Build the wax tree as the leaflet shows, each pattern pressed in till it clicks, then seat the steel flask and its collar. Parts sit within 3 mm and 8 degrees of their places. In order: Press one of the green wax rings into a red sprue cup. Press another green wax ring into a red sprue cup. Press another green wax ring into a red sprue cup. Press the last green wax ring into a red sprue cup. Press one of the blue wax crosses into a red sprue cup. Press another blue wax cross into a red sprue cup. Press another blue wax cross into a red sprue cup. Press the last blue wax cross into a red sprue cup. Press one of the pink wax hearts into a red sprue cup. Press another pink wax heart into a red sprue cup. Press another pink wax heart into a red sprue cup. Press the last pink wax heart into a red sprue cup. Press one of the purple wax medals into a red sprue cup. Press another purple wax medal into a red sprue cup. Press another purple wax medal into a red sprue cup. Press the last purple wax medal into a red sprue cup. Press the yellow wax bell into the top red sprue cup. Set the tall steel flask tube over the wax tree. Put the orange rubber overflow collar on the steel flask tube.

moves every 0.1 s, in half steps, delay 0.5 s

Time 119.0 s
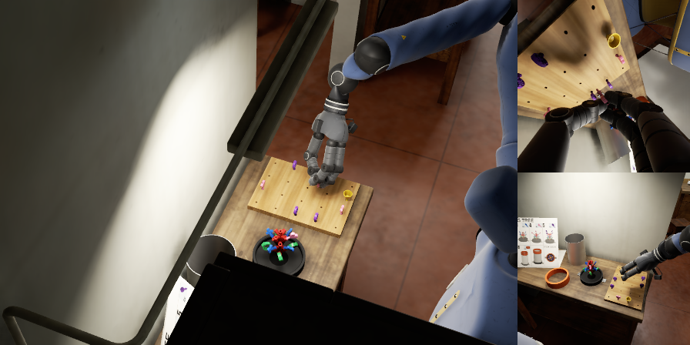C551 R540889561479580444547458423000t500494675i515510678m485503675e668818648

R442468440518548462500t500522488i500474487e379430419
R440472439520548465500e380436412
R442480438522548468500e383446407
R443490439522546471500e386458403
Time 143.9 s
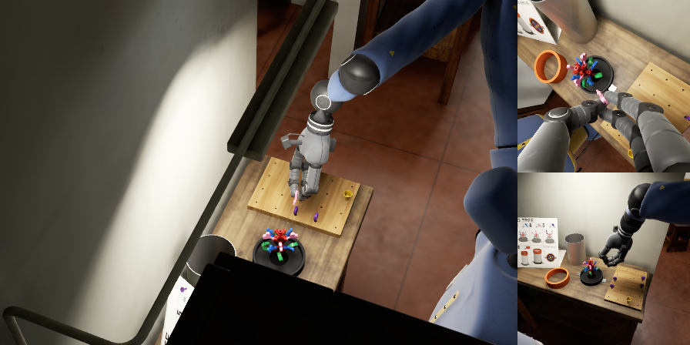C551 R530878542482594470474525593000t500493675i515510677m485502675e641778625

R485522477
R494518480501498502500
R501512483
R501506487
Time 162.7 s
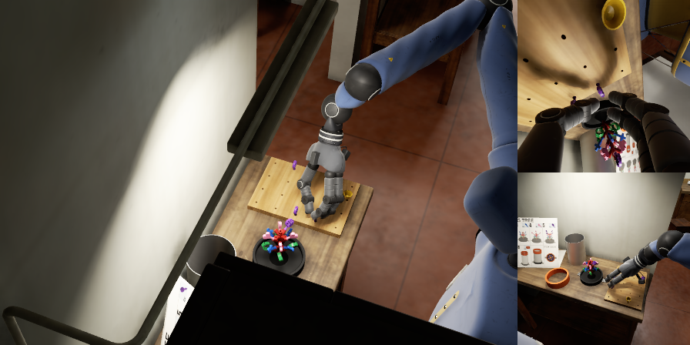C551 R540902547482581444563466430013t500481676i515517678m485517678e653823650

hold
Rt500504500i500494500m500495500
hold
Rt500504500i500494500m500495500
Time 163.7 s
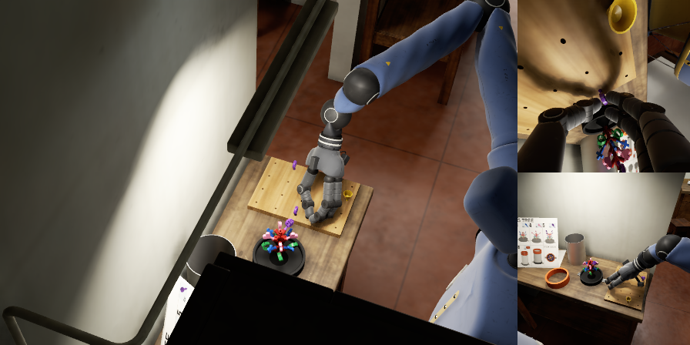C551 R540905547482581444563466430005t500485676i515512678m485513678e652825651

R498442489t500525485i500477488m500483490e507476493
R495432474509494503500t500523487i500477488m500485492e490456485
R491428458521486510500e467430472
R485432441533480514500e440408456
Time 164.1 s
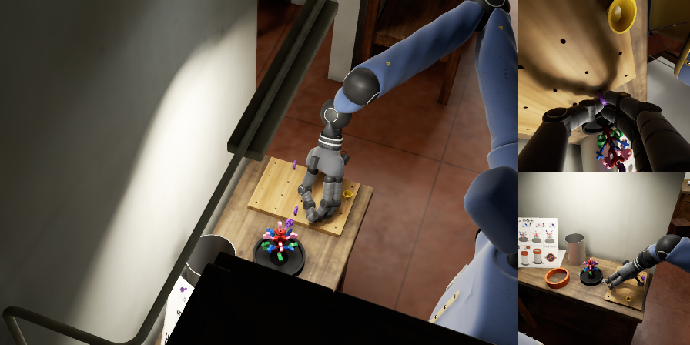C551 R540905547482581444563466430000t500489677i515509679m485507678e652825651

R483434430543474517500e420396440
R482440428545470518500t500521488e408398429
R482444428546470515500e402406424
R483448430544470512500
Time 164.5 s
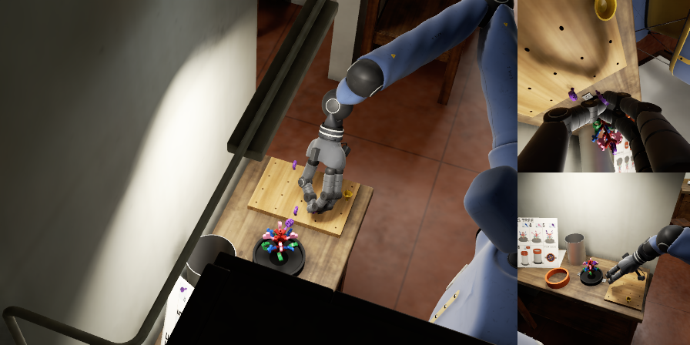C551 R540894545482582446564468430000t500493674i515508678m485502675e652818649

R484456429542472509500
R484460429540472507500
R484478432537476505500
R483498437533480502500e435428390
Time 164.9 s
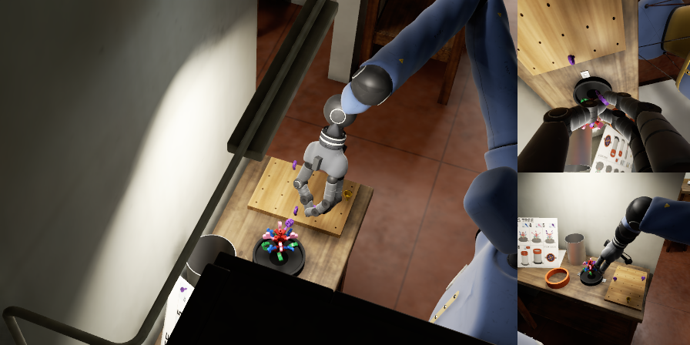C551 R536881533479592467579495438000t500493674i515508678m485502675e636796636

R483520449523486502500e441456414
R482534459514490503500
R483536478i500476488
R485528495
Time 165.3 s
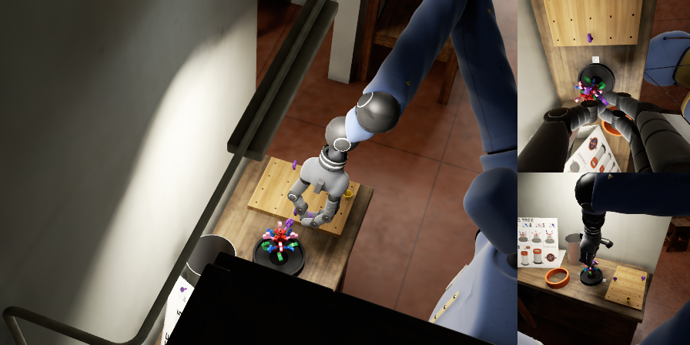C551 R532872519477597491589518459000t500493674i515508678m485502675e617774614

R491518504500500500500
R493510504
R495504503
R497502502
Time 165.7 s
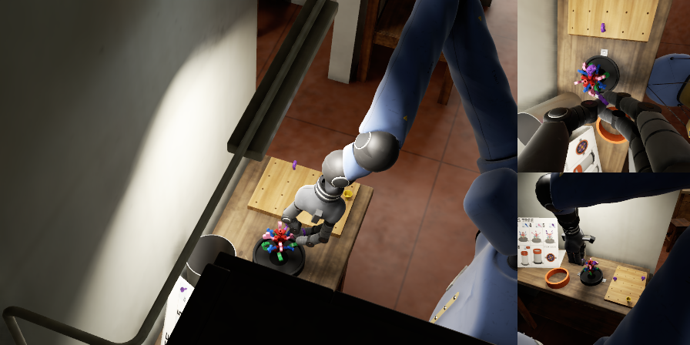C551 R528875508476597506593525473000t500493674i515508678m485502675e604763594

R498502501
R499502498
hold
hold
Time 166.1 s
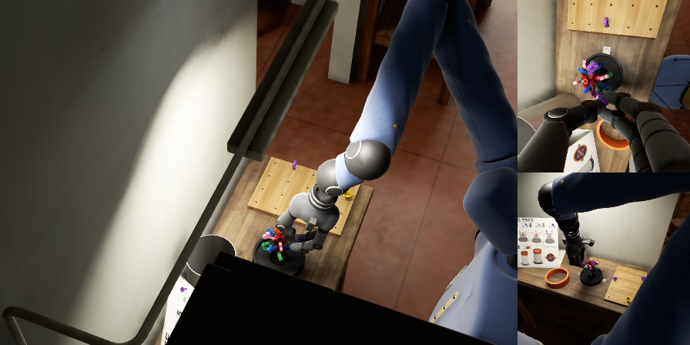C551 R526880509475597507593525474000t500493674i515507678m485502675e599765594

hold
Rt500521489i500476487
hold
hold
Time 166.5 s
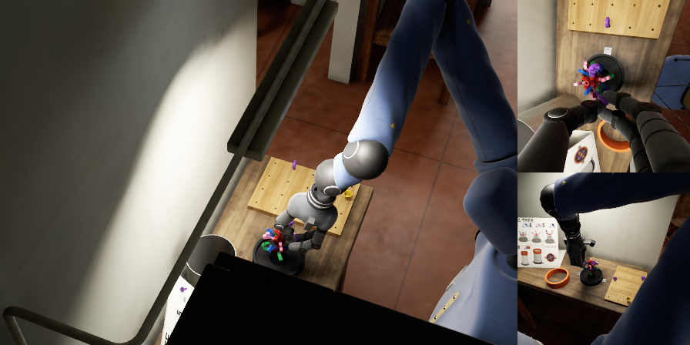C551 R525881510475597506593526474000t500493674i515507678m485502675e599766595

R499498498503508493500
R497500499506516487500
R494504499505514489500
R494506502
R494506506502500499500
R494506506
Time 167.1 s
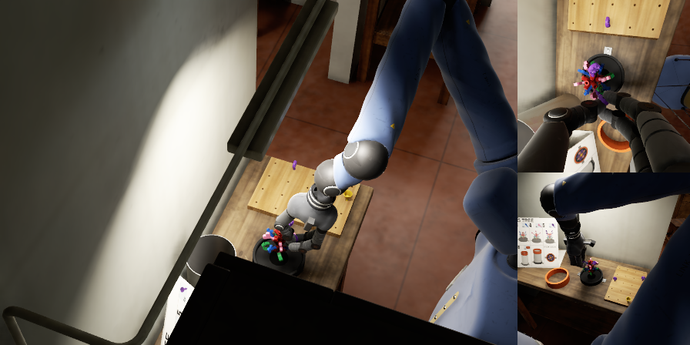C551 R525881510475597506593526474000t500493675i515507678m485502675e599766595

R494504502
hold
R501498497t500520489i500475486
Re506498501
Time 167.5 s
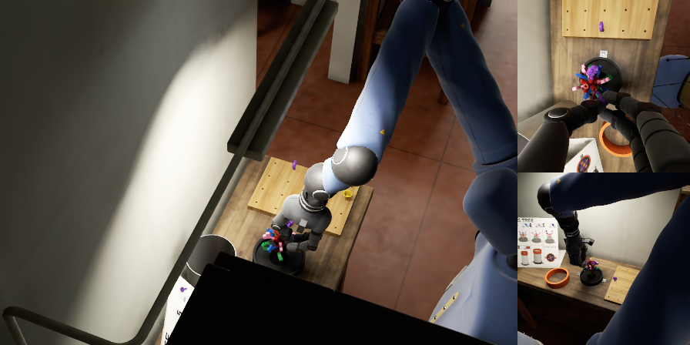C551 R524882510482598511592520467000t500493675i515507678m485502675e595765590

hold
hold
R496502501
R492508506
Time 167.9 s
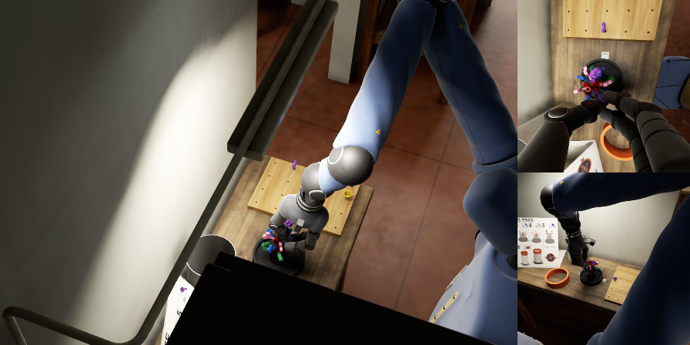C551 R523883511483598511592520467000t500493675i515507678m485502675e594766590

R492508506
R491510508
hold
Rt500521488i500477490
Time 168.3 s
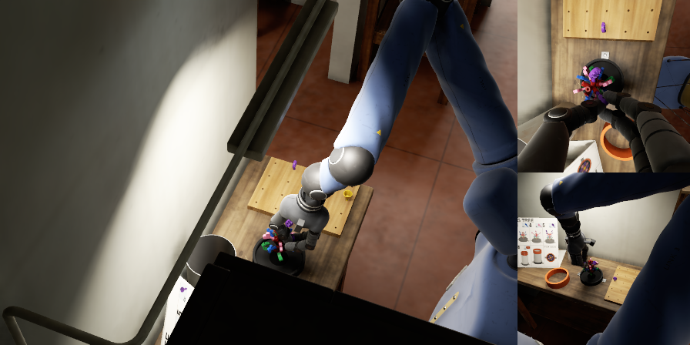C551 R523883511482598511592520467000t500493675i515507678m485502675e594766590

R498504501
R502500499
R503498498
R504496495
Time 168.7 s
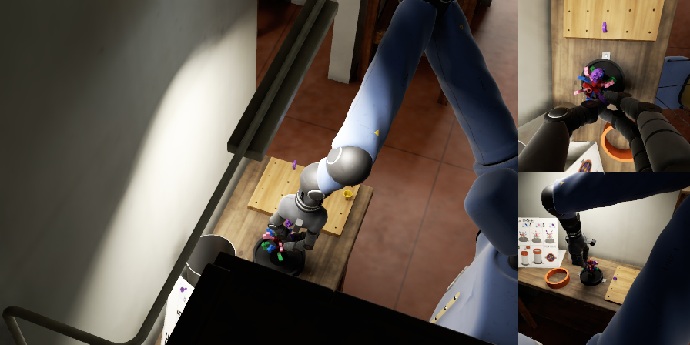C551 R522884512483598511592520467000t500494674i515508678m485502675e593767591

hold
hold
hold
hold
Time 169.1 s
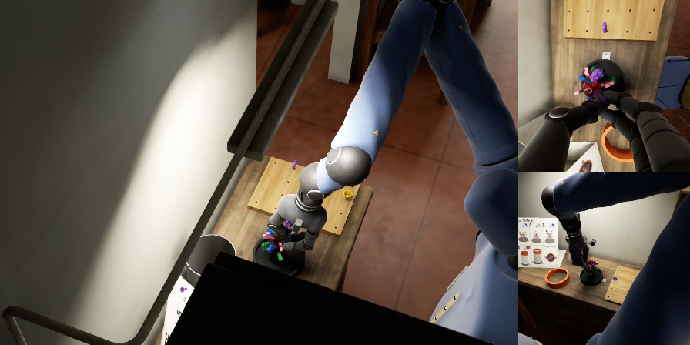C551 R522884512483598511592520467000t500495674i515509678m485502675e594766590

R502498496
Rt500522487
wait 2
Rt500512494i500488495m500492497
Rt500499500i500499500m500499500
Rt500499500i500501500m500501500
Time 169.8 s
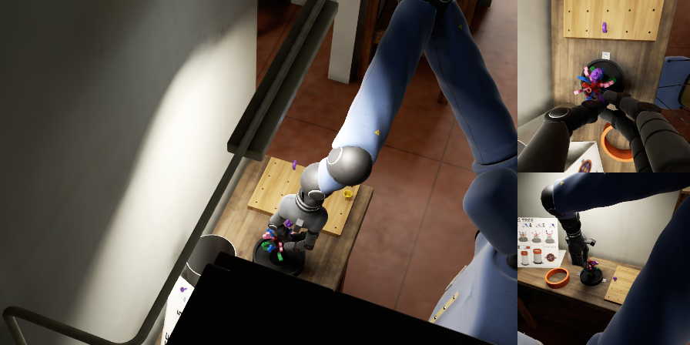C551 R522884512482598511592520467000t500494674i515508678m485502675e594766590

R502498496t500498500i500503500m500503500
Rt500497500i500504500m500504500
Rt500493500i500508499m500508500
Rt500491501i500508499m500509501
Rt500491501i500506499m500508502
Rt500497501i500501500m500506502
Rt500500501
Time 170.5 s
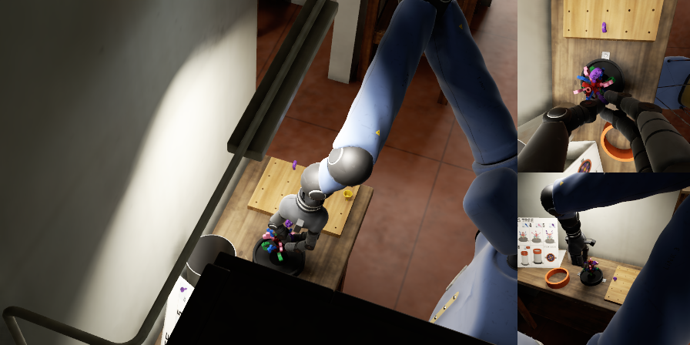C551 R523883512482598511592520467000t500491675i515510679m485504675e594766590

R506492494m500502501
R513480487
R519466485498500501500
R526454488497502499500e536482507
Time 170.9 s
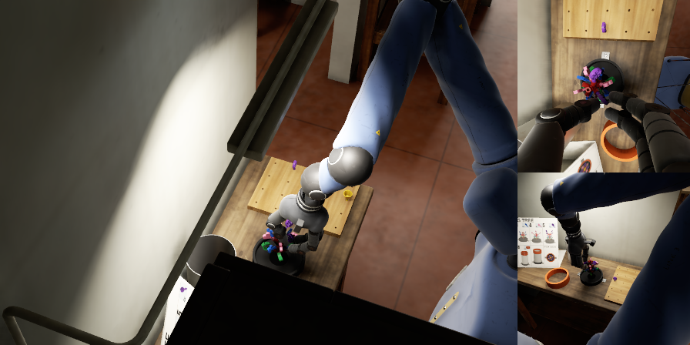C551 R523883512482598511592520467011t500482676i515518678m485513677e594766590

R526448507490506499500
R517450529479512502500
R507466555469516501500e584546610
R501488567462520501500e586568620
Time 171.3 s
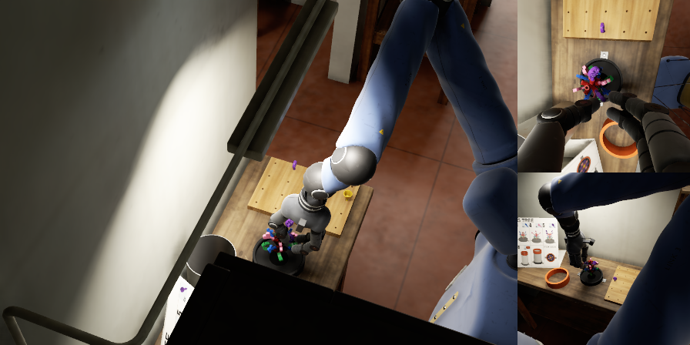C551 R524881510482598511592520467011t500483677i515516678m485516678e595765590

R500506565460522500500e579590627
R500520565458522499500
R501528564457522497500
R500534565456524495500
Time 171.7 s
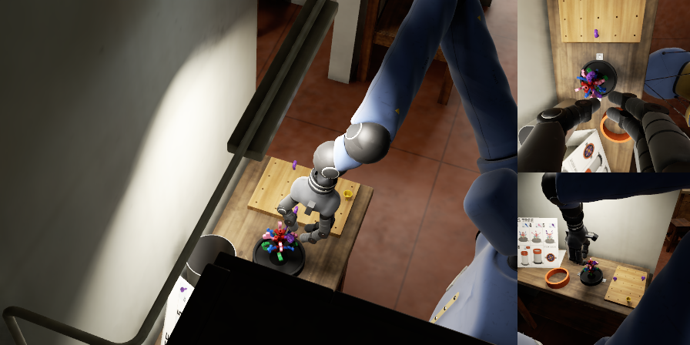C551 R528871514482598502590518460011t500483677i515516678m485516678e606765598

R501538567454524492500
R501542571450524490500e589638585
R501550574453522490500
R500554569458518491500
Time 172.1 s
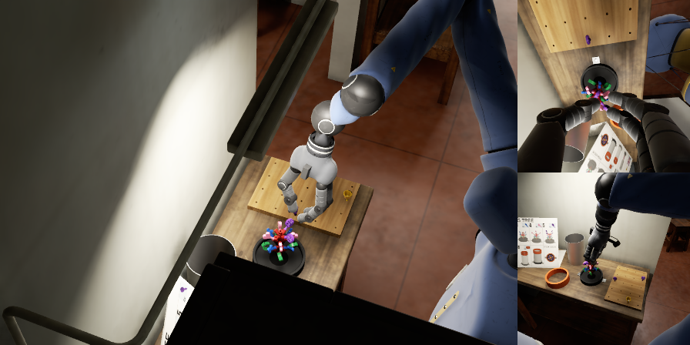C551 R528873528481595476582502443011t500483677i515516678m485516678e622782623

R501562552471512493500
R499560532
R500548512
R500532500500500500500e502514503
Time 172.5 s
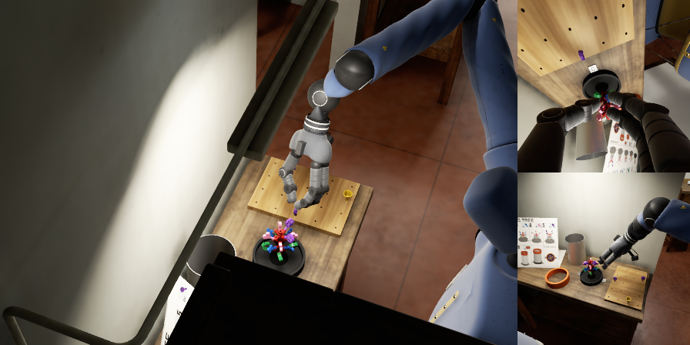C551 R528882542479583448570475433011t500483677i515516678m485516678e639810644

R501516497
hold
hold
hold
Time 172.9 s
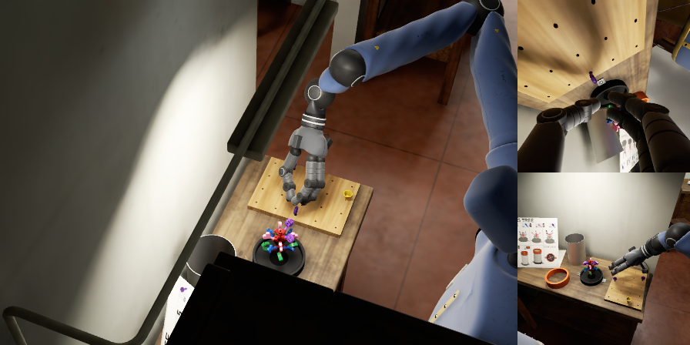C551 R528894552479574436564461434011t500483677i515516678m485516678e650829652

hold
hold
hold
R499498498
hold
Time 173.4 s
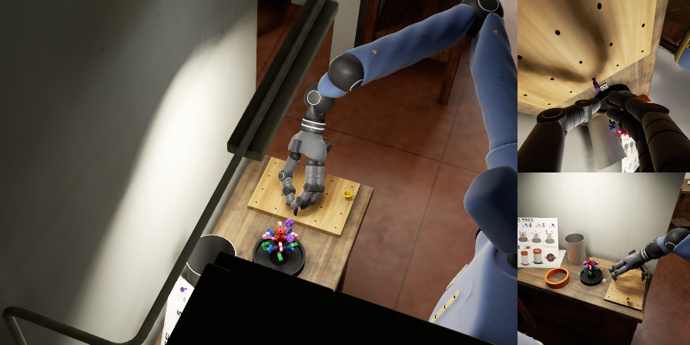C551 R528898552479574436564461434011t500483677i515516678m485516678e650831653

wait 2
R499506498t500499500i500501500m500501500
R499516498502498499500
R498522497
R498524497
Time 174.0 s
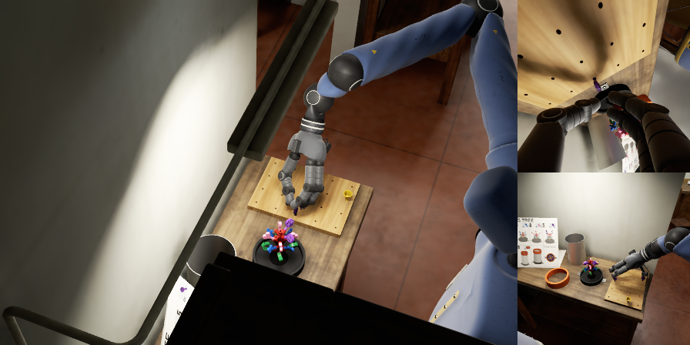C551 R528898552479574436564461434011t500483677i515516678m485516678e650831653

R499524498501500502500
R502518499
R502510499
R501502497
hold
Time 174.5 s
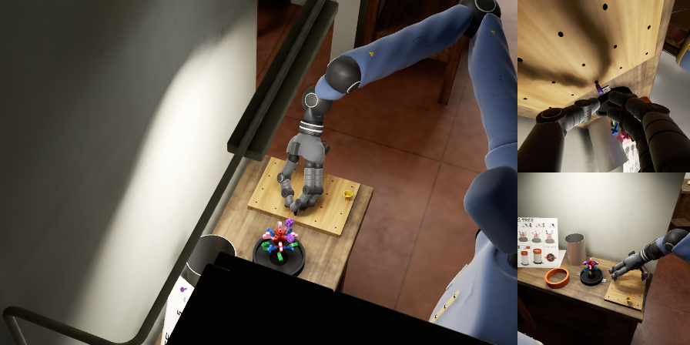C551 R527901552480574436564461434013t500482677i515517678m485517678e648831653

hold
Rt500504500i500496500m500496500
Rt500505500i500495500m500495500
Rt500505500m500495500
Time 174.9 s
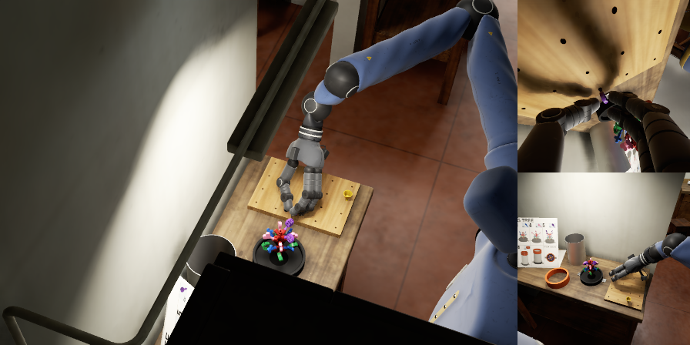C551 R527905553479574436565462434013t500482677i515517678m485517678e648833653

Rt500505500i500495500m500495500
Rt500505500i500495500m500495500
Rt500505500i500495500m500495500
R501496497t500504498i500497498m500496498
R501484497t500514493i500489495m500490495
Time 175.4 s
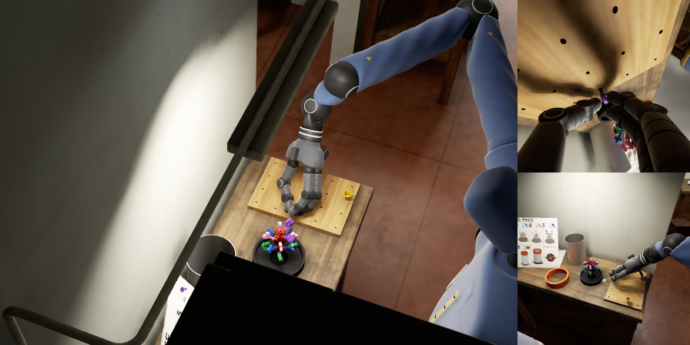C551 R527905553479574437565462434006t500485677i515514678m485513678e647834653

R501468497t500522487i500481490m500484491
R499448491502500499500t500524486i500479490m500483491e503474493
R495432484504504495500i500478489m500484492e492460488
R486422468513514487500e467436479
